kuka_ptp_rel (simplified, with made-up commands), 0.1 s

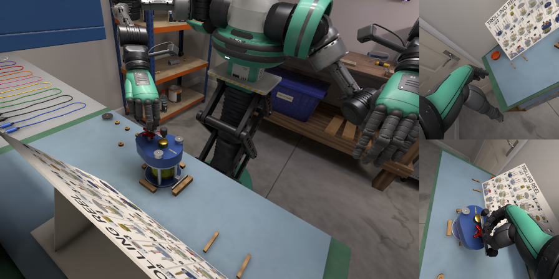R joints 91 39 -93 98 85 -47 1, 518 -21 189, 2 1 -100, 53 85 2, 15, tips 16 32 124, 23 62 125, 6 62 125, -9 40 59, -21 39 54. L joints 7 50 38 121 61 -103 4, 389 448 307, 0 0 -100, -100 0 0, 96, tips 15 12 123, 21 -106 124, 4 -106 125, -13 -107 122, -28 -104 102. Torso joints 290. Base. Camera 857 358 525, -70 -38 -60, -56 82 12

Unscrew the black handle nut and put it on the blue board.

R: PTP_REL {A1 -1.96, A2 -2.13, A3 2.97, A4 -5.28, A5 7.61, A6 -5.19, A7 -15.28}
R: GRIP(0.4)
R: SET_little({little_x -0.4, little_y 1.0, little_z -1.2})
